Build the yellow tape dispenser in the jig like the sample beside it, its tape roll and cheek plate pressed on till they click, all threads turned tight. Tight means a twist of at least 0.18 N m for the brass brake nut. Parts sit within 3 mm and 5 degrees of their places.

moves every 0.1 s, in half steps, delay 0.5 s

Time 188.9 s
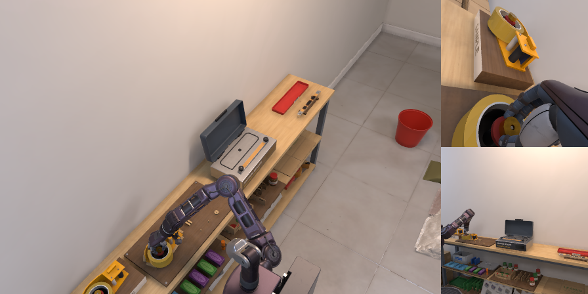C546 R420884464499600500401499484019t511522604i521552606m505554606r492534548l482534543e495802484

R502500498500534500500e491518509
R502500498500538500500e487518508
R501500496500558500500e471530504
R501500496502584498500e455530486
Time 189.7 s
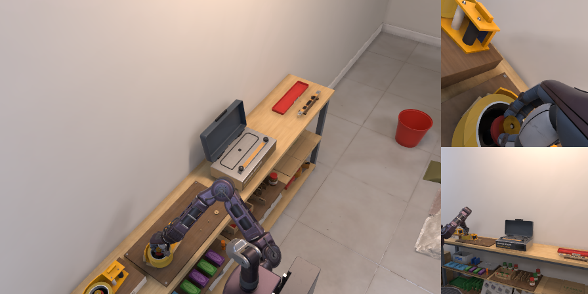C546 R420884465499600499413499549019t513522604i521553606m505555606r492535547l482535543e491806485

R503498494502586500500
R501498494500562500500e470506448
R501498494500536498500
Rt500517495
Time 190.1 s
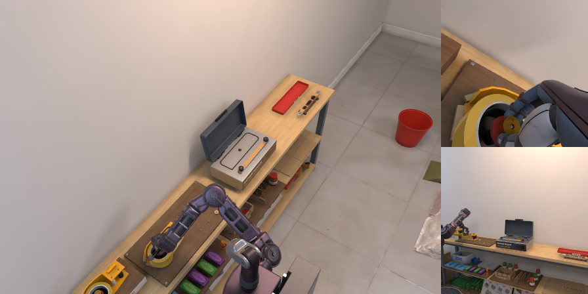C546 R420884465499600499465500594019t514522604i520553606m504554605r491536547l482535543e480808474

hold
hold
R503498494500496500500t500509498i499494498m500495498
R503498494498486500500t500501500i500499500m500499500
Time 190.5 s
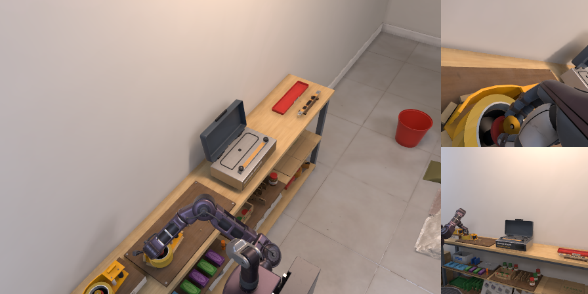C546 R420884465499600500510500600019t514522604i520553606m504554606r491536547l482535543e473808463

R503498494498464498500t500498500i500502500m500502500e515496528
R501498494500440498500t500496500i500503500m500504500
R501500496500416500500t499493499i499508499m500507499r500500501l500500501e539480543
R501498496500402500500t499494500i500508499m501507499r500499503l500498502e550494569
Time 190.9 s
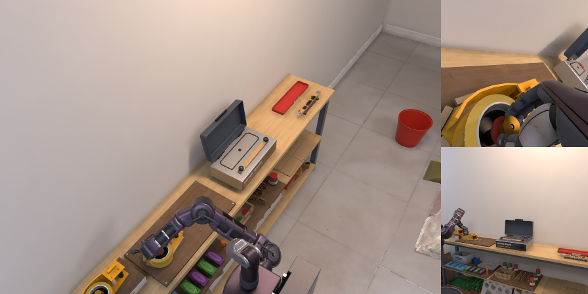C546 R420884465499600501511499599020t513522604i520554606m504555606r491536547l482535543e473809463

R502498496500392498500t499498500i500505499m501504499l500499502e557522602
R500500500500394500500i500501500m501501500r500498505l501499504
R500500502500394500500i500499500r500500504l500500503
R500500498500394500500t500501500r500500503l500500503
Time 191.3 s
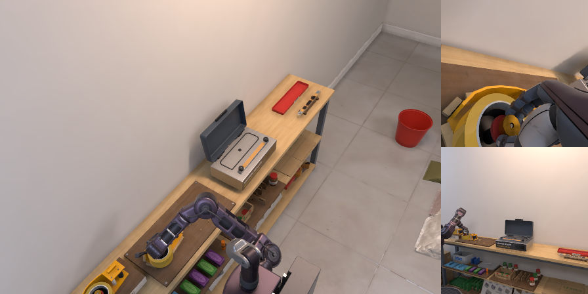C546 R420884464499600500465500594031t513517604i519560606m504560605r491536547l482535543e478806469

R500500498500398500500r500500502
R500500498500402500500r500500502e541526542
R500498500500408500500l501500501e529538538
R498498498500414500500r500500501e518574547
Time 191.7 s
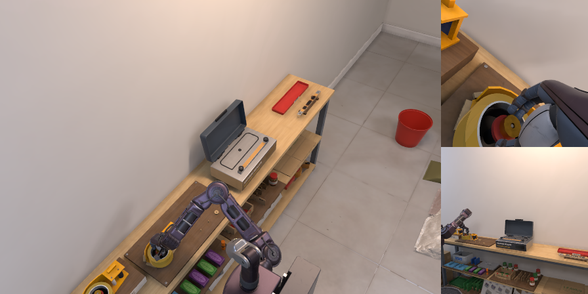C546 R420884464500600500410500544034t513516604i520563605m505563605r491534553l482534547e490811488

R500500500500416498500
R500502500500410498500r500499501l500499501
R500500498500404500500
R501500496500396500500
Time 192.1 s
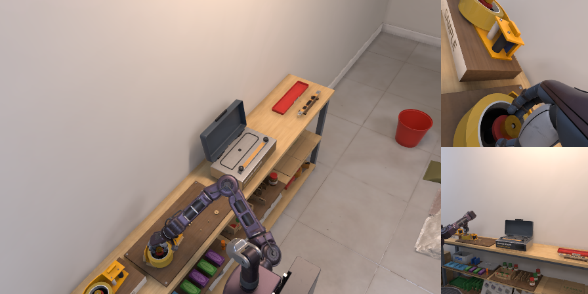C546 R420884464500600501401500485034t513516604i520563605m505563605r491535554l482534549e499817498

R501500496500394500500
R501500496500406500500e440524464
R501500496500424500500e451494461
R502498498502456500500
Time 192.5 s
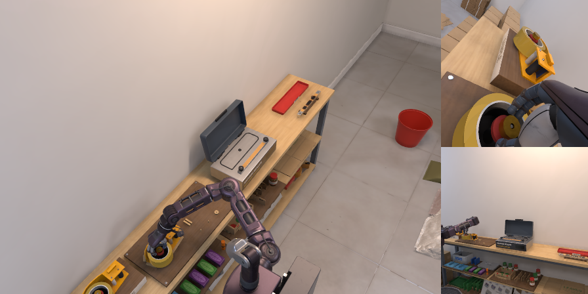C546 R420884465500600500435500424034t513516604i520563605m505563605r491534556l482533550e497835504

R500498498502482500500
hold
hold
hold
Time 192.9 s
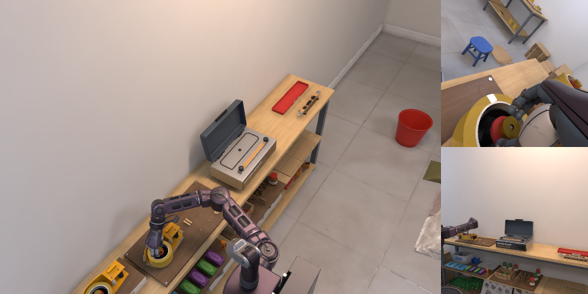C546 R420884464500600500489500401034t513516604i520563605m505563605r491534556l482533550e486841498

Rt500504500i500496500m500495500
hold
Rt500504500i500496500m500495500
Rt500499500i500496500m500495500
Ri500496500m500495500
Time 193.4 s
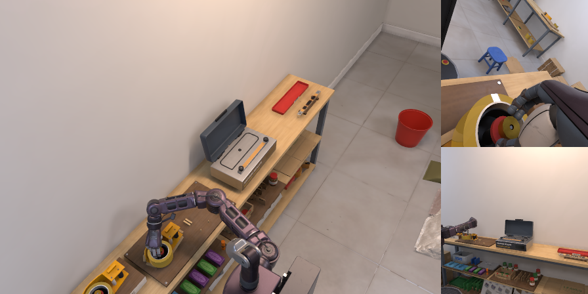C546 R420884464500600500493500400034t513516604i520563605m505562605r491534556l482533550e484840496

Ri500496500m500495500
Ri500496500m500499500
Ri500496500
Ri500495500m500501500
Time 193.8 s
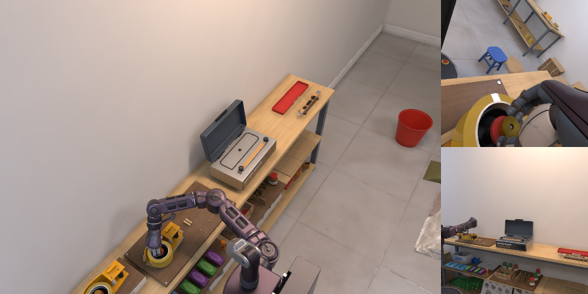C546 R420884464500600500493500400026t513519604i520558605m505557605r491534556l482533550e484840496

Rt500506499i500498499m500496499
Rt500511498i499496498m500494498r500500498l501500498
Rt500508499i499498499m500495499
R502498498500508500500t500508499i499496499m499495498r500500497
R500498498500524500500t500509498i499495499m499494498l501500498e521488513
R500500498500548500500t501510498r500500498
R500500498500572502500r500500498l501500498
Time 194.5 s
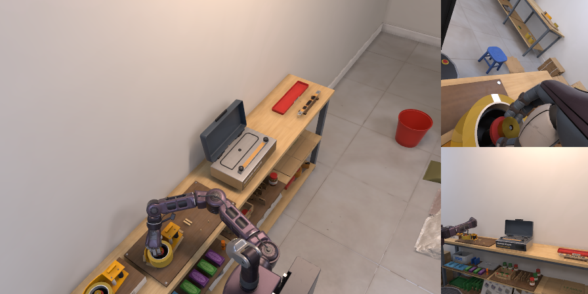C546 R420884464500600500493500400022t513519604i520553605m506553605r491534555l482533550e484840496

R502500498500586502500t502511497r500500498l500500498e559460530
R502500498500596500500t502513497i500494498m500493497r500500498
R500500498500598500500t502514497i499493498m500492497r500500498l500500498
R500500498500590502500m500491496r500500498l500501498e525406477
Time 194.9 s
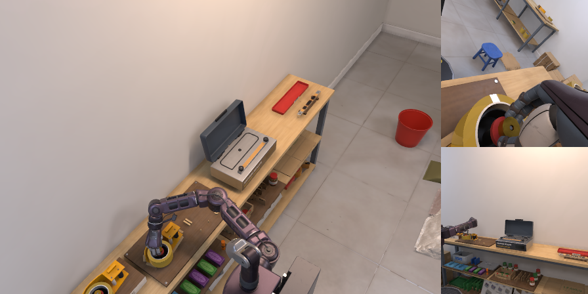C546 R420884464500600500469500405021t512520604i519553605m505553605r492533552l483533547e488838499

R502500498500582502500r500501498
R502500498500576500500t502514496
R502500498500572500500e484420435
R502500498502570500500e486468468
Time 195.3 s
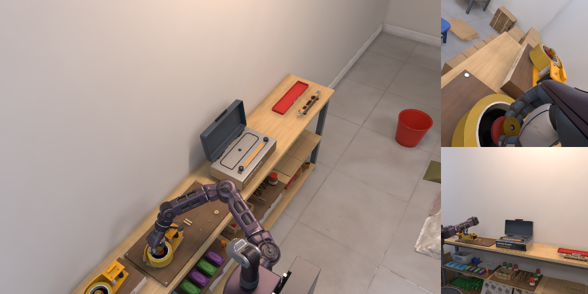C546 R420884464500600501422500437020t512521604i520552605m505554605r492533550l482533545e498828502

R502500498502580500500m499490496r500501499l500501499e482512498
R500500500500592500500
R500498498500580502500
R502498496502556500500
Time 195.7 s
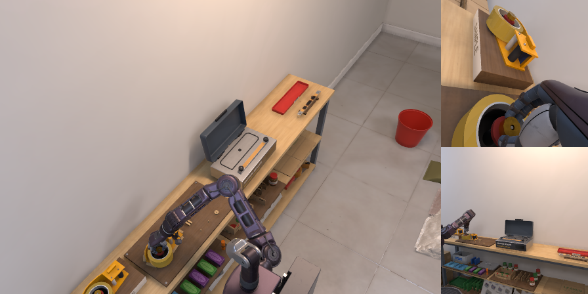C546 R420884464500600500400500492020t512521604i519553605m505554605r492534548l482534544e497808491

R502498496502540500500
R502498498502534500500i499492497r500501499
R502498496502534498500
R501498496502536498500e478504481
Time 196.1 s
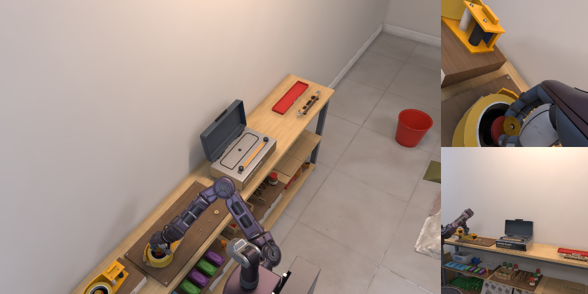C546 R420884464499600499411500546020t512522604i519553605m504554605r492535547l482535543e492809488

R501498496500556500500
R502498498500582500500
R502500496500600498500e443498426
R501498494502600498500e446496416
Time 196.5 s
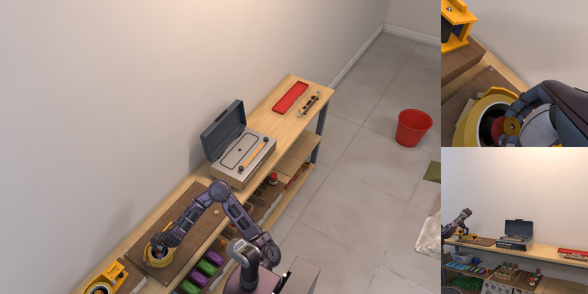C546 R420884465499600500425500566020t513521604i520553605m504554605r492536547l482535543e488808484

R501498494502584500500e457502430
R501498494500564500500e469502442
R501498494500538500500
R501496494500516500500
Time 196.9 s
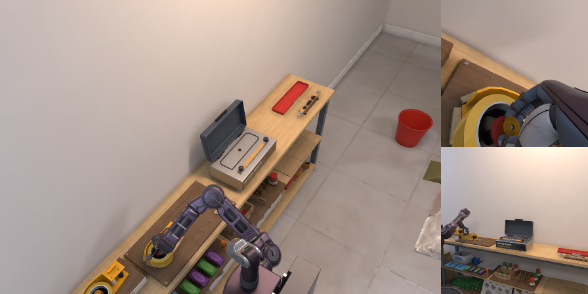C546 R420884465500600500473500596020t513521604i520553605m504554605r492536547l482535543e480809475

R501498494500504500500
hold
hold
hold
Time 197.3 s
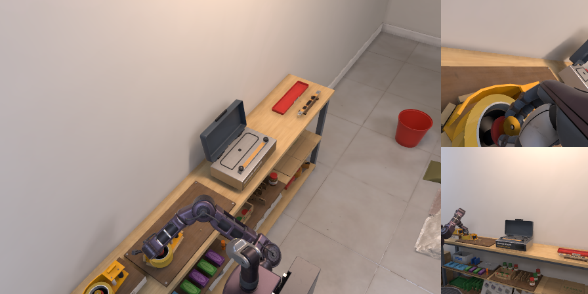C546 R420884465499600500512500599020t513521604i520553605m504554605r492536547l482535543e474809463

R501498494500494498500t501508499i499495499m500494498
R501498494500484498500t500501500i500499500m500499500
R501498496500464500500t500498500i500502500m500502500e515496528
R501498496500440500500t500496500i500503500m500503500
R501498496500416498500t499494499i500506499m500507499r500499501l500500501e541480546
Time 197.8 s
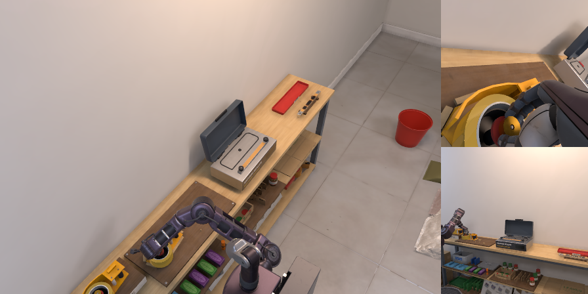C546 R420884465499600500513500599020t513521604i520553605m504554605r492536547l482535543e473809463

R502498496500400498500t499495500i500507499m500507499r500497503l501498502e550492567
R502500496500392498500t500499501i500505500r500499505l500499504e558520600
R500500500500392500500t500501501m501501500r500499504l500499503
R500500500500392500500
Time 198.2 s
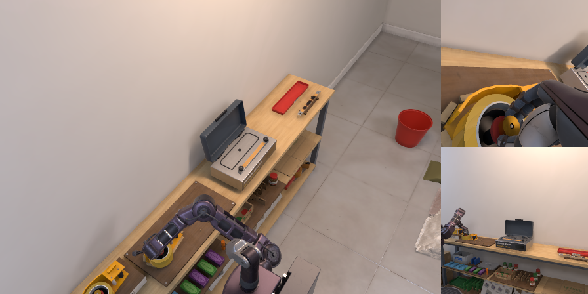C546 R420884465499600500490500600025t513519604i520556606m504556606r492536547l482535543e476808467

R500500498500394500500i500499500r500501503l501499504
R500500498500398500500r500501503e553526557
R502500498498406500500
R500498498498412500500
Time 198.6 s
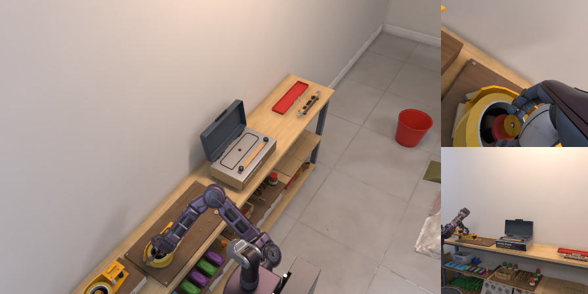C546 R420884464500600500426500567035t513516605i520563605m505563605r492534551l482533546e487809484

R498498498500416500500r500499501e518572547
R498500500502416500500
R500502500500410498500
R500500498500404500500
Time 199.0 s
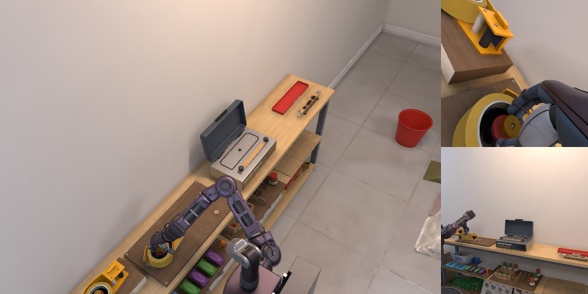C546 R421884464500600500400500502033t513517605i520562605m505562605r492535554l483532550e497815496

R501500496500398500500
R501500496500396500500
R501500496500404500500e438526464
R502500496500420500500e449498461
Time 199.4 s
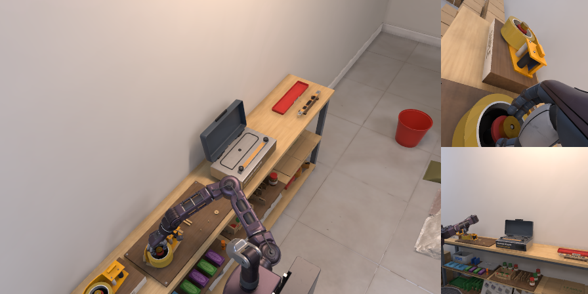C546 R420884465500600500416500445033t513517605i520562605m505562605r492534555l483532550e499830503

R502498498502452500500
R500498498502480500500
hold
hold
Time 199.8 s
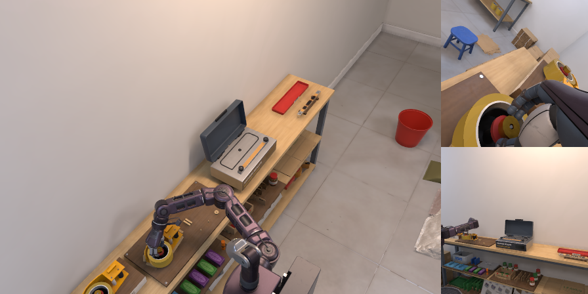C546 R420884464500600500478500402033t513517605i520562605m505562605r492534555l483532550e489841500

hold
hold
Rt500506500i500495500m500495500
hold
